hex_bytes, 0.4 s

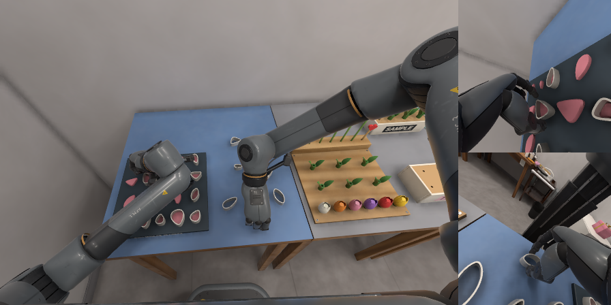R 85 588 211, 1 100 1, 2 1 -100, 11, tips 16 27 123, 25 64 125, 6 44 68, -13 40 61. L -274 575 350, -32 93 -18, 62 6 -78, 32, tips 16 -13 124, 26 -79 125, 6 -44 74, -13 -40 66. Base. Head -2 52. Camera 617, 0 79 61, 100 0 0

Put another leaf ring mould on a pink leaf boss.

7937CE6A18047FE8F6FFF8047FE80C8008008008008007E980080D7FA7987D96988168538CDAB3800800800800800800800800800800800800800800800800800
